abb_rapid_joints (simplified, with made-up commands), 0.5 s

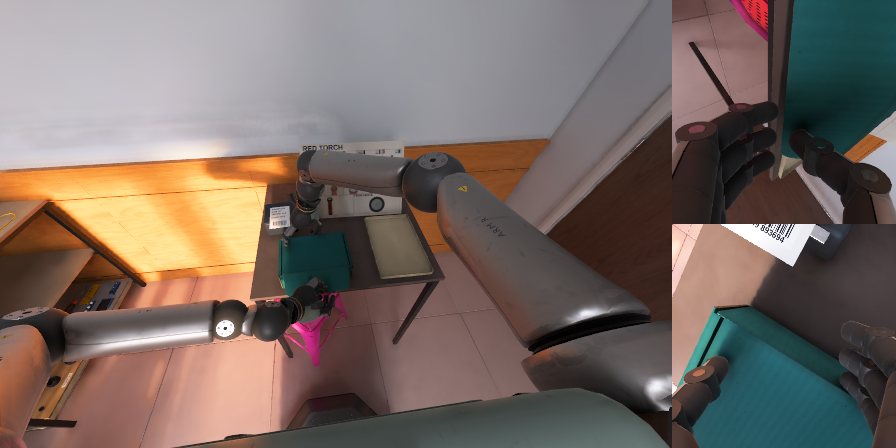R joints 89 0 -108 55 -60 12 -158, 650 56 891, 9 23 -97, 60 -79 -13, 90, tips 0 -55 145, 23 53 147, 0 53 147, -23 55 147. L joints 54 43 -100 125 -6 -50 -73, 446 -10 855, 53 -50 -68, 79 1 61, 9, tips 0 13 144, 23 -14 147, 0 -14 147, -23 -14 146. Torso joints 762. Base. Camera 134 -8 1489, 68 -8 -73, -12 -99 0
T_ROB_R: MoveAbsJ [89.2,0.3,-108.1,55.0,-60.1,12.1,-158.0], v10, fine, tool0;
T_ROB_R: g_MoveTo 89.6;
T_ROB_R: Set_thumb [0.0,-54.8,145.0];
T_ROB_R: Set_index [23.0,52.6,146.6];
T_ROB_R: Set_middle [0.0,52.5,146.6];
T_ROB_R: Set_ring [-23.0,54.6,146.6];
T_ROB_L: MoveAbsJ [54.4,43.1,-100.1,124.7,-6.3,-49.8,-73.3], v10, fine, tool0;
T_ROB_L: g_MoveTo 9.2;
T_ROB_L: Set_thumb [0.0,13.1,143.9];
T_ROB_L: Set_index [23.0,-13.8,146.5];
T_ROB_L: Set_middle [0.0,-13.8,146.5];
T_ROB_L: Set_ring [-23.0,-13.8,146.4];
Set_torso [761.7];
Set_base [0.0,0.0,0.0];

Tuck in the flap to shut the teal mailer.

T_ROB_R: MoveAbsJ [89.3,2.2,-109.6,52.2,-56.9,22.8,-160.5], v30, fine, tool0;
T_ROB_R: Set_thumb [0.0,-54.0,145.1];
T_ROB_R: Set_index [23.0,52.7,146.5];
T_ROB_R: Set_middle [0.0,53.4,146.6];
T_ROB_R: Set_ring [-23.0,51.6,146.4];
T_ROB_L: MoveAbsJ [53.5,43.6,-102.6,126.0,9.2,-52.5,-88.6], v60, fine, tool0;
T_ROB_L: g_MoveTo 15.7;
T_ROB_L: Set_thumb [0.0,19.2,146.1];
T_ROB_L: Set_index [23.0,-14.3,147.0];
T_ROB_L: Set_middle [0.0,-14.3,147.0];
T_ROB_L: Set_ring [-23.0,-14.3,146.9];
Set_base [0.0,-0.1,0.0];
